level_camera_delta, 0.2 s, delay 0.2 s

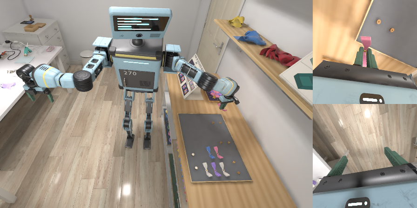R -682 742 756, 0 100 0, 100 0 -4, 110. L 606 865 906, -1 100 0, -96 -1 -28, 11. Base. Camera 969, 6 69 72, 100 -8 0

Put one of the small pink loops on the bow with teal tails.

R500500500 L526500598500495500489 B500500500
